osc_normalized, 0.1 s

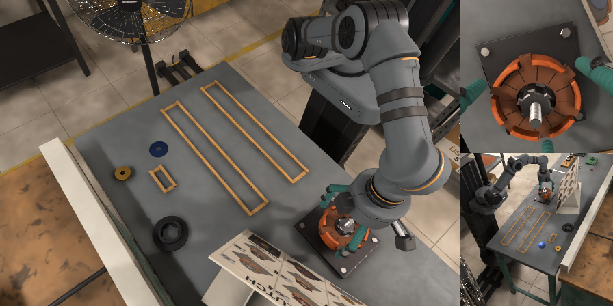R 421 339 61, 0 0 -100, 87 49 0, 120. Base. Camera 787 338 752, -34 -39 -85, -79 62 3

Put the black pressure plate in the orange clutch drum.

[-0.005, 0.003, 0.075, 0.000, 0.000, 0.000, -0.88, 0.000, 0.000, 0.000]
